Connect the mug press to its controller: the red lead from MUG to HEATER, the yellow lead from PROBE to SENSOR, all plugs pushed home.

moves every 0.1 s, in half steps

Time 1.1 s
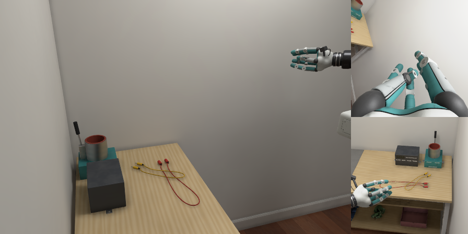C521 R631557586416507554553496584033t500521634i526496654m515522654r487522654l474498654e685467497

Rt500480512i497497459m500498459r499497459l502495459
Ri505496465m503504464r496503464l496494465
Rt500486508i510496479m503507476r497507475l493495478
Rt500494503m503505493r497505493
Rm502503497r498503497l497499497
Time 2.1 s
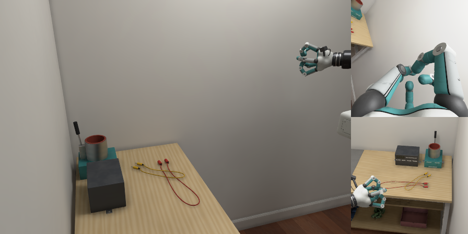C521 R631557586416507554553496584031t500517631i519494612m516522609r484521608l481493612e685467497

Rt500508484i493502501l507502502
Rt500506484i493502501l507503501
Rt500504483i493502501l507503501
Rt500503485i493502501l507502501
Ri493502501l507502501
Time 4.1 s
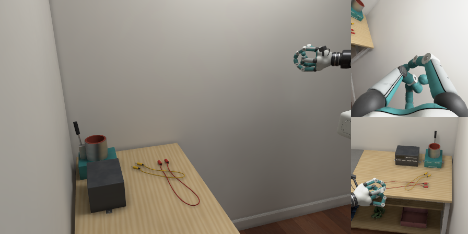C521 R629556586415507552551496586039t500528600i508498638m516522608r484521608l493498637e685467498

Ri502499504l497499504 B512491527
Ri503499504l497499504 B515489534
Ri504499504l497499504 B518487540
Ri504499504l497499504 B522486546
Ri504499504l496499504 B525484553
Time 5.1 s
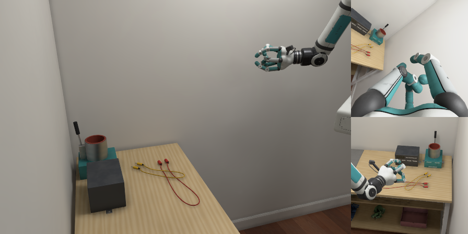C521 R584556583401507513513496599039t500528600i515495646m516522608r484521608l485495646e671467523

B536476578
B538476581
B539476582
B538475582
B538475582
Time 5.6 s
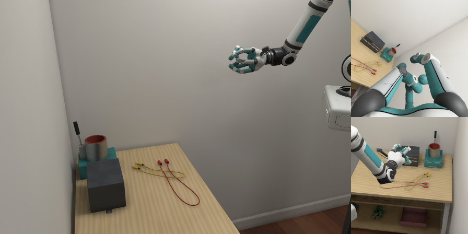C521 R552556568402507482482496598039t500528600i515495646m516522608r484521608l485495646e654467538

B538476582
B538476580
B537476578
B535477575
B533479571
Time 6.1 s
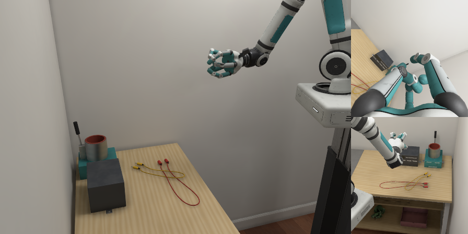C521 R529557548410507456456496590039t500528600i515495646m516522608r484521608l485495646e633467547

R503498500 B531480567
B529481563
B527482558
B524483552
B521485546
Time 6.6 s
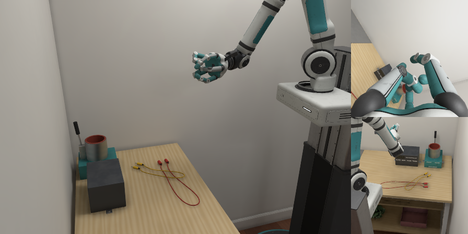C521 R513557525424507435435496576039t500528600i515495646m516522608r484521608l485495646e615467550

B518488540
B514490533
B511492525
B508494518
B505496511
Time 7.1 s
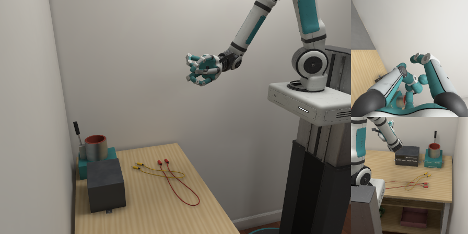C521 R509556514431507428427496569039t500528600i515495646m516522608r484521608l485495646e607467549

hold
hold
hold
hold
hold
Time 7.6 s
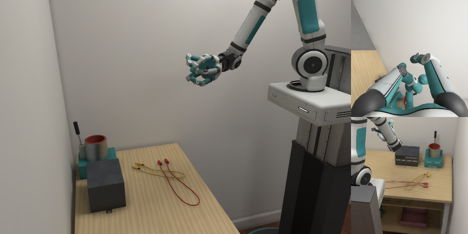C521 R509556513431507428427496568039t500528600i515495646m516522608r484521608l485495646e606467549

R491516520510494501500
R480532537523484500500
R472540547536474502500
R470544551545466506500
R470544548552460509500
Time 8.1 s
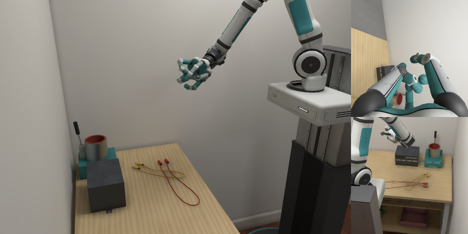C521 R503567524448529419415476546039t500528600i515495646m516522608r484521608l485495646e598470555

R473540544556456511500
R475534540558454512500
R478530534558454512500
R481528530558454512500
R482528529558454512500
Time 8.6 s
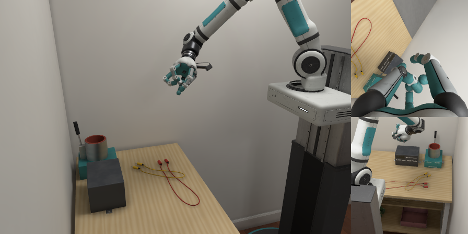C521 R497578534477567430411456486039t500528600i515495646m516522608r484521608l485495646e590473557

R482526529557452513500
R483526526556452511500
R483526526556452511500
R485528525557452510500
R485528525556450508500
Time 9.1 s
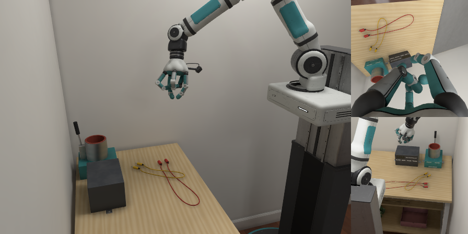C521 R492586543494594467436471429039t500528600i515495646m516522608r484521608l485495646e584476552

R485530525553448508500
R484532528553448508500
R484532528554448505500
R485536530553446503500
R483538534550444503500
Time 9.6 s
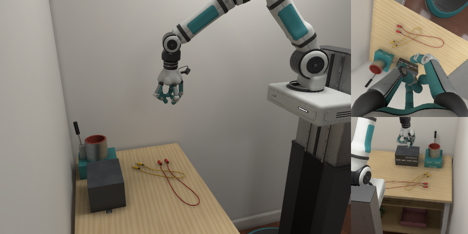C521 R486596552494599514482513402039t500528600i515495646m516522608r484521608l485495646e577480545

R482542536551444500500
R481546539550446498500
R481548542542450496500
R481546542535458496500
R486540539523472496500
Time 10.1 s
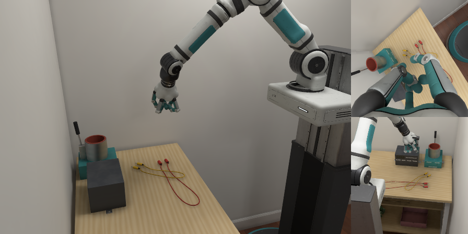C521 R479608564483587546526549417039t500528600i515495646m516522608r484521608l485495646e569487541

R491532531512486497500
R495518519
hold
hold
hold
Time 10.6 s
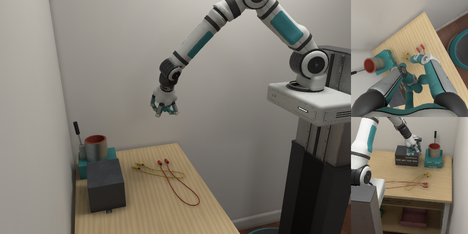C521 R478611567482586548529551419039t500528600i515495646m516522608r484521608l485495646e566490542

hold
hold
R504502502
R504508502e499510498
R503516501e499520498
R503526501e499530498
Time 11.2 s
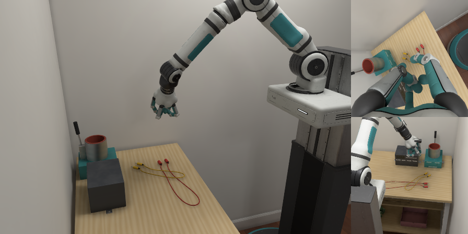C521 R478614567482586548529551419039t500528600i515495646m516522608r484521608l485495646e565492542

R501534502e499538498
R501542502e497544499
R501550502e495548499
R503548501e495546499
R503540501e497542499
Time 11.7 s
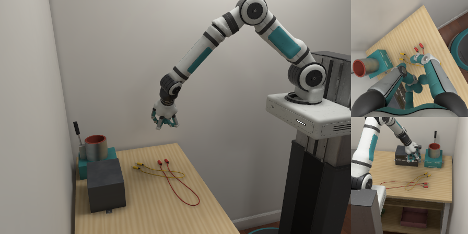C521 R478626567483586548529551419039t500528600i515495646m516522608r484521608l485495646e565503542

R503536501e499540498
R501536502e500540500
R501536502e500542500
R501540502e500544500
R503542501e499544498
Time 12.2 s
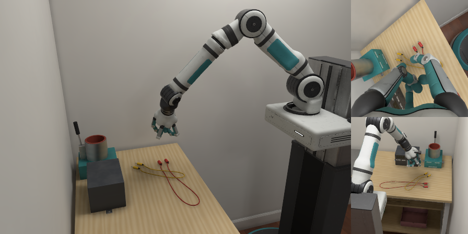C521 R478638567482586548529551419039t500528600i515495646m516522608r484521608l485495646e565515542

R503542501e497544499
R501538502e499542498
R501538502e499542498
R503536501e500540500
R503538501e499540498
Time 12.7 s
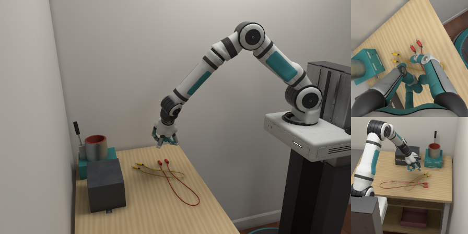C521 R478650567482586548529551419039t500528600i515495646m516522608r484521608l485495646e565526542

R501538502e497542499
R501538502e497542499
R501538502e500540500
R503538501e499542498
R503538501e500542500
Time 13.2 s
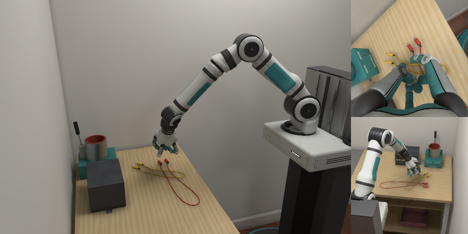C521 R478661567482586548529551419039t500528600i515495646m516522608r484521608l485495646e565537542

R501538502e499542498
R501538502e499542498
R503536501e500540500
R503528501e504536500
R501518502e504528500
